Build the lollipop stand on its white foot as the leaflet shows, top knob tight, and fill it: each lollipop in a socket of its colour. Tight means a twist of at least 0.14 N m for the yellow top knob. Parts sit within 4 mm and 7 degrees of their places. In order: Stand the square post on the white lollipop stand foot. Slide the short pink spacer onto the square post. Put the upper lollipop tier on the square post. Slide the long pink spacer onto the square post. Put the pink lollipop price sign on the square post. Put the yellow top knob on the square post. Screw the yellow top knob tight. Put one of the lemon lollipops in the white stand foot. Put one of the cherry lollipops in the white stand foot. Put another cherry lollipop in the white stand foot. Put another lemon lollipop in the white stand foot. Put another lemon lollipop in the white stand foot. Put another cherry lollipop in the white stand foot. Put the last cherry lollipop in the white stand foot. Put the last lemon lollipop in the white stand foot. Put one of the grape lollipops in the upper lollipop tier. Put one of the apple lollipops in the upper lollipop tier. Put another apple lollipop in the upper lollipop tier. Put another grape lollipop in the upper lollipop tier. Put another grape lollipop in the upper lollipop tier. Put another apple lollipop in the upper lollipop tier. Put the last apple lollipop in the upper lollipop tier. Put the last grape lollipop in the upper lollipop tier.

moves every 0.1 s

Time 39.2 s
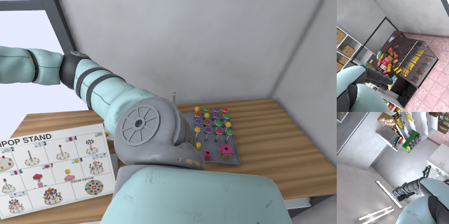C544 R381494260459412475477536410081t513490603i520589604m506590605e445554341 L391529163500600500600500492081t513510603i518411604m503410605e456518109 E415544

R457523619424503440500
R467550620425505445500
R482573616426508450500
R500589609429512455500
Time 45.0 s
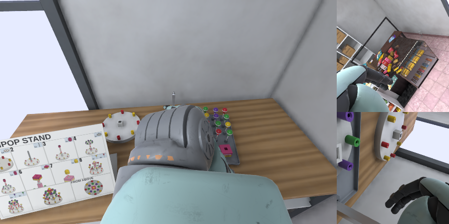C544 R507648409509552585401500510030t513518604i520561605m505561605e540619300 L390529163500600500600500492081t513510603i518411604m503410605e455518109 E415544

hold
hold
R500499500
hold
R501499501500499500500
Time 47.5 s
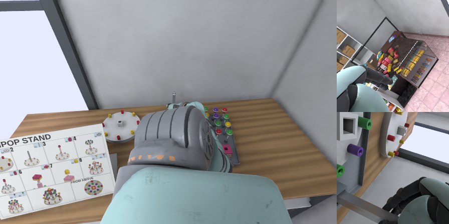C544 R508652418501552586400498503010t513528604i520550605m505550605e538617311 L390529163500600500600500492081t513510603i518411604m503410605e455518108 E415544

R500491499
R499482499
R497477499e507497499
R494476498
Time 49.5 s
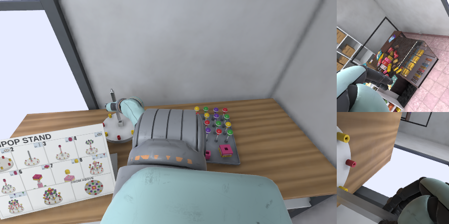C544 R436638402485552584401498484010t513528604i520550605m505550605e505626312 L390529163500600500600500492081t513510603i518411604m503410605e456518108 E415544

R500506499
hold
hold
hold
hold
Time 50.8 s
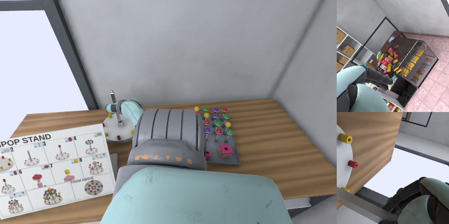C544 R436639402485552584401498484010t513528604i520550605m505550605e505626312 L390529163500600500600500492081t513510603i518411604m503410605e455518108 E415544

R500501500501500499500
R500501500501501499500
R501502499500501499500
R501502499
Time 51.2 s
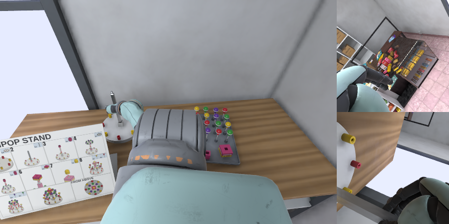C544 R435640402486551585401499484010t513528604i520550605m505550605e505626311 L390529163500600500600500492081t513510603i518411604m503410605e455518108 E415544

R501502500
R501502500
R501502499
hold
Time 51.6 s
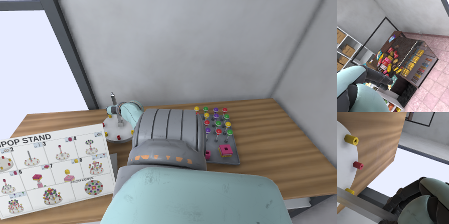C544 R435642402486551585401500484010t513528604i520550605m505550605e505626311 L390529163500600500600500492081t513510603i518411604m503410605e455518108 E415544

hold
hold
R501502500
R501506500
R501507500
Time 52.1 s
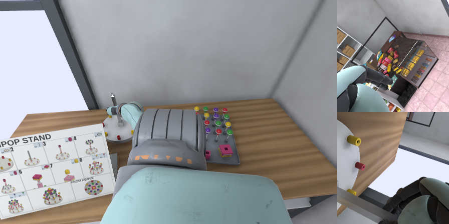C544 R435644402486551585401500484010t513528604i520550605m505550605e505626311 L390529163500600500600500492081t513510603i518411604m503410605e455518108 E415544

R500507500
R500507499
R501505499t500508498i499495499m500496499
R501503499t500503499i500498499m500499499
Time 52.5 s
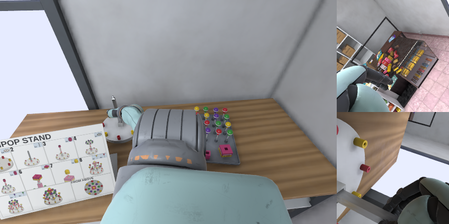C544 R435647402486551585401500485010t513528604i520550605m505550605e506626311 L390529163500600500600500492081t513510603i518411604m503410605e455518108 E415544

Rt500499500i500501500m500501500
Rt500499500
Rt500498500i500502500m500502500
Rt500498500i500503500m500503500
Rt500495500i500506500m500506500
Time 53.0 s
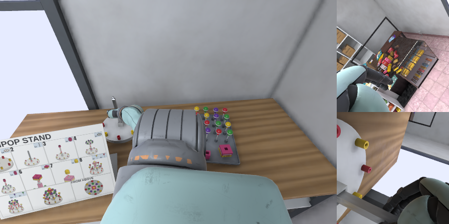C544 R435648402486551585401500484015t513525605i520552605m505552605e505626311 L390529163500600500600500492081t513510603i518411604m503410605e455518109 E415544

Rt500493500i500508500m500508500
hold
hold
hold
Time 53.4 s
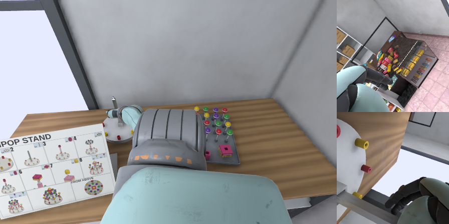C544 R435648402486551585401500484029t512518605i520560605m505560605e506626311 L390529163500600500600500492081t513510603i518411604m503410605e455518109 E415544

hold
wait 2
R502494493
R504489486t500498500i500503500m500503500
R509485482497501500500t500495500i500505500m500505500e515501492
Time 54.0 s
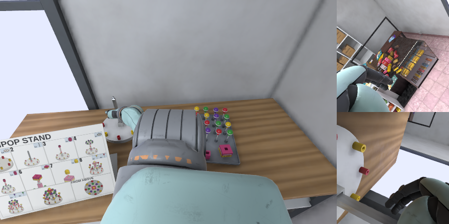C544 R436646399486552585401500484030t512518605i520561605m505561605e506627308 L390529163500600500600500492081t513510603i518411604m503410605e455518108 E415544

R515484480493501499500e526497499
R528489481489502498500e534495501
R541497484486503498500e537494498
R547502487484503499500e536493497
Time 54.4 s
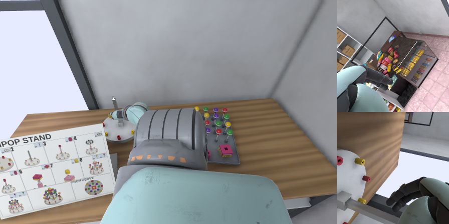C544 R448642391491564576401500488039t512514605i520565606m505565605e520625307 L390529163500600500600500492081t513510603i518411604m503410605e455518109 E415544

R549505488482503499500e536490497
R548507488482503498500e535488499
R546506489482503498500e534486500
R545506490482504499500e533484501
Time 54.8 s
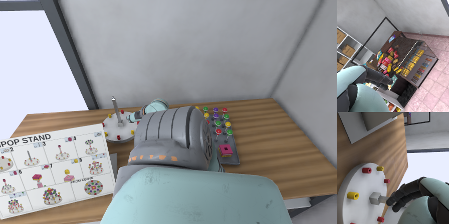C544 R468645385495582558400499493039t512513605i520565606m505565605e535620306 L390529163500600500600500492081t513510603i518411604m503410605e455518109 E415544

R545506490482504499500e532482501
R544506490482504499500e530481501
R544506490482503499500e528481501
R544506491482503500500e526481501
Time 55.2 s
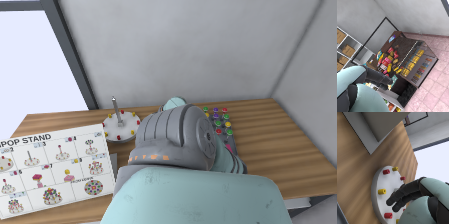C544 R487649379499594534400500499039t512513605i520565606m505565605e548613306 L390529163500600500600500492081t513510603i518411604m503410605e455518109 E415544

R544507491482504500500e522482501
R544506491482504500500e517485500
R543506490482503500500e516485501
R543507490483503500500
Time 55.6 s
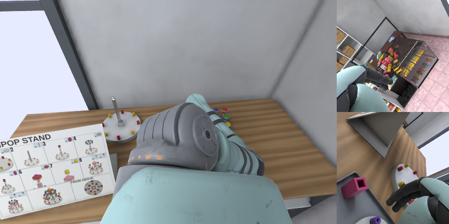C544 R507652374500600508400500504039t512513605i520565606m505565605e556606306 L390529163500600500600500492081t513510603i518411604m503410605e455518109 E415544

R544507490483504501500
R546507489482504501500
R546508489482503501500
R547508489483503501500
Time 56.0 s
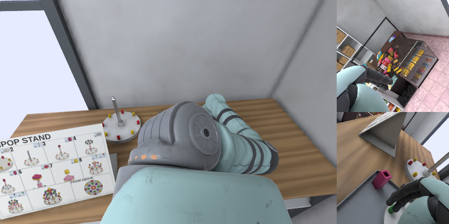C544 R527656369498598481400499510039t512513605i520565606m505565605e562598308 L390528163500600500600500492081t513510603i518411604m503410605e455518109 E415544

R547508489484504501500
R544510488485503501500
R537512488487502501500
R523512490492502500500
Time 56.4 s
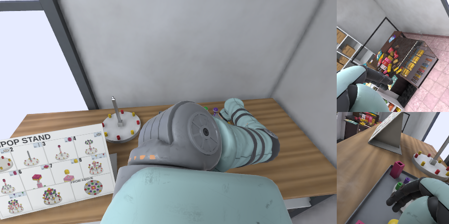C544 R546661363493591460401499515039t512513605i520565606m505565605e562594315 L390528163500600500600500492081t513510603i518411604m503410605e454518109 E415544

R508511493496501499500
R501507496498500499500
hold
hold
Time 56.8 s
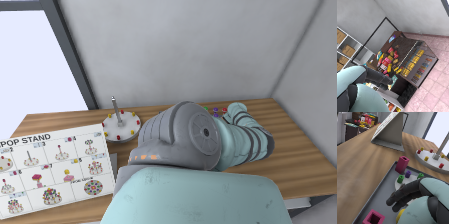C544 R548664361493590457401500516039t512513605i520565606m505565605e561595316 L390528163500600500600500492081t513510603i518411604m503410605e455518108 E415544

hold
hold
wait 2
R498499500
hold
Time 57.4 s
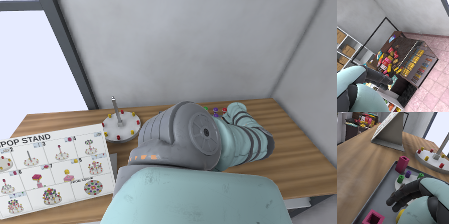C544 R548664361493590457401500516039t512513605i520565606m505565605e561595316 L390528163500600500600500492081t513510603i518411604m503410605e455518109 E415544

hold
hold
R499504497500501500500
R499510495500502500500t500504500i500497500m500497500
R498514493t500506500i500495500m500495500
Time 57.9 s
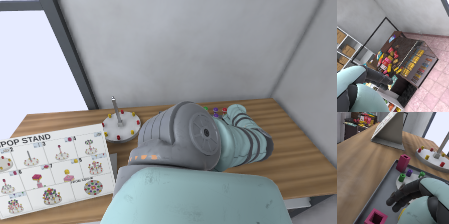C544 R548667360492590457401500517038t512514605i520565606m505565605e560596315 L390528163500600500600500492081t513510603i518411604m503410605e455518109 E415544

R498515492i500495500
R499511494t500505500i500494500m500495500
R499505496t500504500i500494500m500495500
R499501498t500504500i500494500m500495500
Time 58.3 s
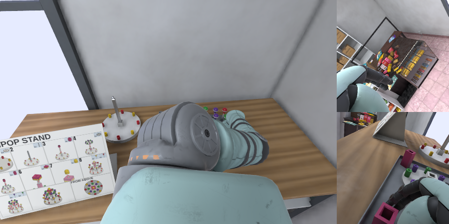C544 R548672357492590457402500518025t513520605i520558606m505558605e558599314 L390528163500600500600500492081t513510603i518411604m503410605e455518109 E415544

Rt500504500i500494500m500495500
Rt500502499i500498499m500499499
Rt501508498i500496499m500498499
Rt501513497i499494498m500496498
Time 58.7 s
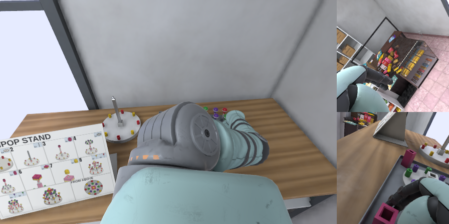C544 R548672357492590457402500517023t513521604i520556606m505557605e559599314 L390528163500600500600500492081t513510603i518411604m503410605e455518109 E415544

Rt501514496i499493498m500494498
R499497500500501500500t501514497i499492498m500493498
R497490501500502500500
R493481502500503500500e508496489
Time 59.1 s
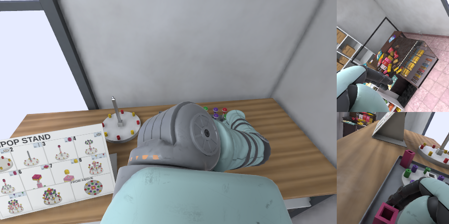C544 R547671357492590457402500519021t512522604i520555606m505556605e560598313 L390528163500600500600500492081t513510603i518411604m503410605e455518108 E415544

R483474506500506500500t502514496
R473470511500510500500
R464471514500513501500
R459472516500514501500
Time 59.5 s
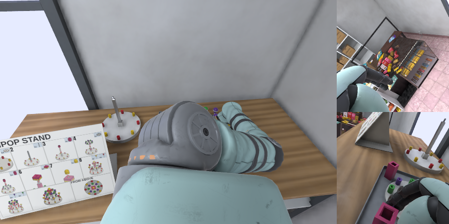C544 R536659362487590459405501532021t513522604i520555606m505556605e564596308 L390529163500600500600500492081t513510603i518411604m503410605e454518109 E415544

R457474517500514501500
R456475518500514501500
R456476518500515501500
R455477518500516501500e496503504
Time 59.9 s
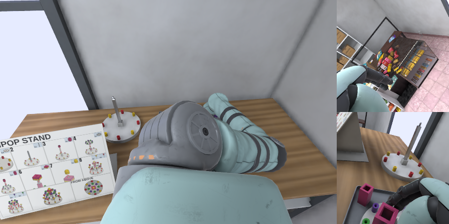C544 R518649370478590462414501551021t513522604i520555606m505556605e565595308 L390529163500600500600500492081t513510603i518411604m503410605e455518109 E415544

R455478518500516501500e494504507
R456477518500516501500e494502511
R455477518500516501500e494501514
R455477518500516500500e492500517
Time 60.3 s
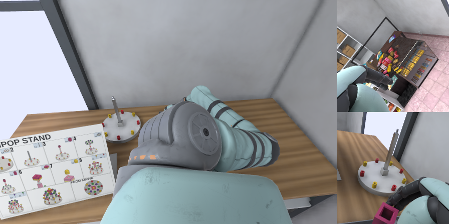C544 R498639378470590468429501570021t513522604i520555606m505556605e562595313 L390529163500600500600500492081t513510603i518411604m503410605e455518109 E415544

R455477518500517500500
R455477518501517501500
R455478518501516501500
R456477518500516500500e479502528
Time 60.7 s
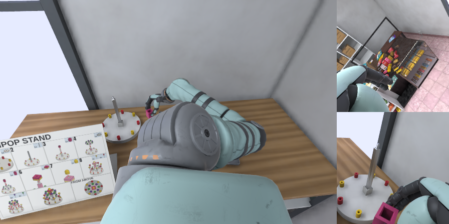C544 R478630386463590476448501585021t513522604i520555606m505556605e557594323 L390529163500600500600500492081t513510603i518411604m503410605e455518108 E415544

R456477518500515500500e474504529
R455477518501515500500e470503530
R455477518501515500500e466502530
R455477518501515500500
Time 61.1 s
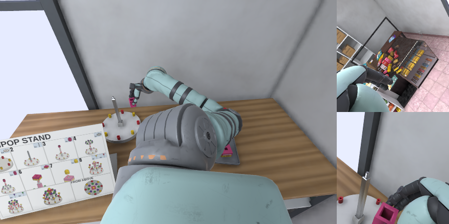C544 R459620394458590485469501595021t513522604i520555606m505556605e544595336 L390528163500600500600500492081t513510603i518411604m503410605e455518108 E415544

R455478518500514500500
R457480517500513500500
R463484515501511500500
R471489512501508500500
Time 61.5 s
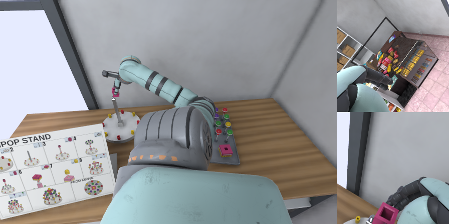C544 R441613401456590493487501599021t513522604i520555606m505556605e527593347 L390529163500600500600500492081t513510603i518411604m503410605e455518108 E415544

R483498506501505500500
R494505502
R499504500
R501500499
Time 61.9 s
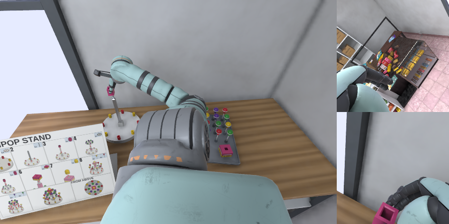C544 R436614403456590496492501600021t513522604i520555606m505556605e521593349 L390529163500600500600500492081t513510603i518411604m503410605e455518108 E415544

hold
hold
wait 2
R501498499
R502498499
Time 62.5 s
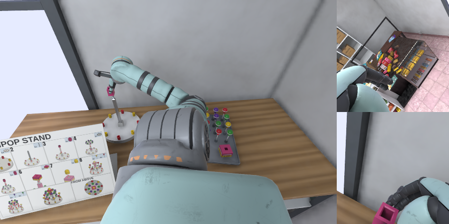C544 R436614403456590496492501600021t513522604i520555606m505556605e522594349 L390529163500600500600500492081t513510603i518411604m503410605e455518108 E415544

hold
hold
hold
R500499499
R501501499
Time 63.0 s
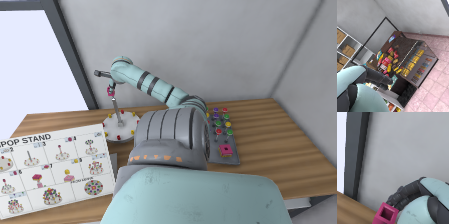C544 R436614403456590496492501600021t513522604i520555606m505556605e522594349 L390529163500600500600500492081t513510603i518411604m503410605e455518108 E415544

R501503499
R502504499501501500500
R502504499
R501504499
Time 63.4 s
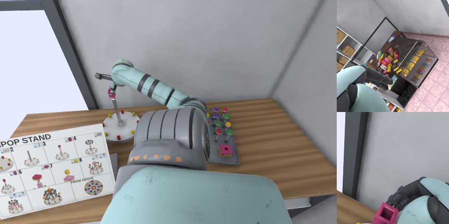C544 R436617403456590497492500600021t513522604i520555606m505556605e522595348 L390529163500600500600500492081t513510603i518411604m503410605e455518108 E415544

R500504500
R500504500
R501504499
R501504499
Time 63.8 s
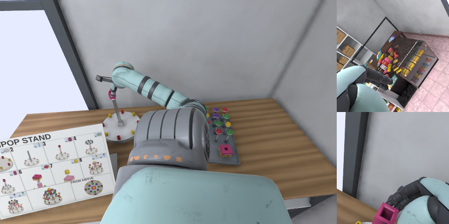C544 R436619403456590497492500600021t513522604i520555606m505556605e522596347 L390529163500600500600500492081t513510603i518411604m503410605e455518108 E415544

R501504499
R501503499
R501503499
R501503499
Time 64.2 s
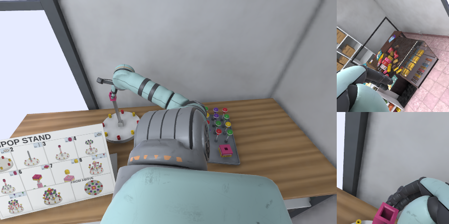C544 R436622403456590497492500600021t513522604i520555606m505556605e522597346 L390529163500600500600500492081t513510603i518411604m503410605e455518108 E415544

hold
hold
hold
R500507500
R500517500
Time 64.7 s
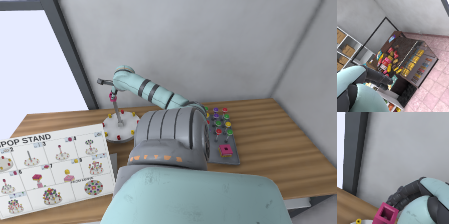C544 R436624403456590497492500600021t513522604i520555606m505556605e522598346 L390529163500600500600500492081t513510603i518411604m503410605e455518108 E415544

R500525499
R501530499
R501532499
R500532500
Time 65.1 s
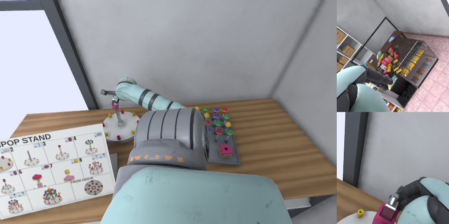C544 R436637403456590497492500600021t513522604i520555606m505556605e521603342 L390529163500600500600500492081t513510603i518411604m503410605e455518108 E415544

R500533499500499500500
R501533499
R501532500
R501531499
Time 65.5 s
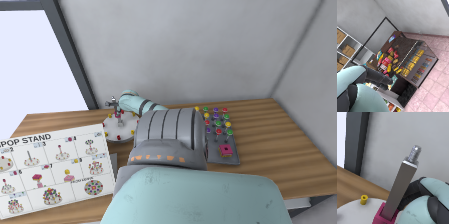C544 R436652404456590496491500600021t513522604i520555606m505556605e518607339 L390529163500600500600500492081t513510603i518411604m503410605e455518108 E415544

R501525499
R500517499t502510497i499494498m500495498
R500507500t501504499i500498499m500498499
Rt500499500i500501500m500501500
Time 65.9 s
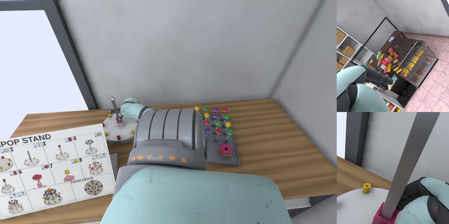C544 R436661403456590496491500600022t513521604i520556605m506556605e515610337 L390529163500600500600500492081t513510603i518411604m503410605e455518108 E415544

Ri500502500m500502500
R501498499t500499500i500502500m500502500
Rt500498500i500502500m500503500
Rt500494500i500506500m500505500
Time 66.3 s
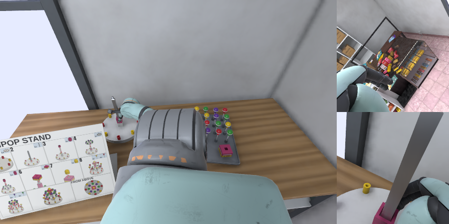C544 R436661403456590496491500600026t513520604i521558605m506559605e515610337 L390529163500600500600500492081t513510603i518411604m503410605e455518108 E415544

Rt500495500m500505500
hold
hold
hold
hold
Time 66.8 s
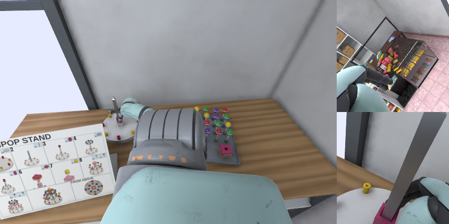C544 R436661403456590496491500600036t513515604i521563606m506563605e516610337 L390529163500600500600500492081t513510603i518411604m503410605e455518108 E415544

R505490500
R510481500t500498500i499502500m500502500
R517475499500501500500
R525474497500502500500
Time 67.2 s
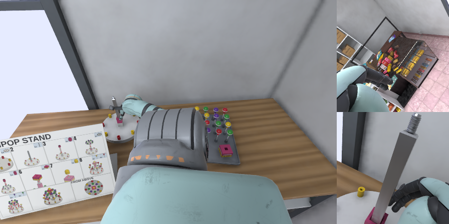C544 R440654404456590497492500600038t513514604i520565605m506565605e521608337 L390529163500600500600500492081t513510603i518411604m503410605e455518108 E415544

R538480494500502500500i500501500e537489495
R548488492500503500500e543488489
R553496491500503500500
R554503490500503500500
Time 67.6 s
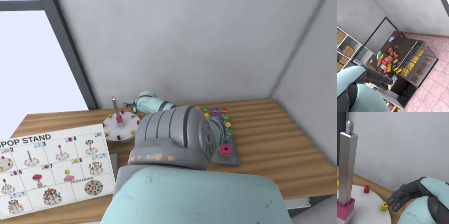C544 R459649401456590499496500600040t513513604i520566605m506565605e538603333 L390529163500600500600500492081t513510603i518411604m503410605e455518108 E415544

R554507490499504500500
R553508490499504500500
R552509491500503500500
R552510491500503500500
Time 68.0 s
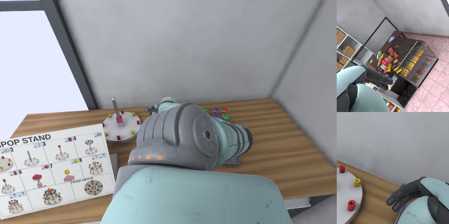C544 R483653397456590501502500600040t513513604i520566605m506565605e553599322 L390529163500600500600500492081t513510603i518411604m503410605e455518108 E415544

R552511491500504500500
R551512491500504500500
R545512492500503500500
R537512493500502500500
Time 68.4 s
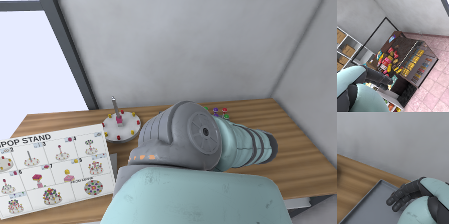C544 R505658394456590503507500600040t513513604i520566605m506565605e563594313 L390529163500600500600500492081t513510603i518411604m503410605e455518109 E415544

R522511496
R508511498500501499500
R501507499
R499501500
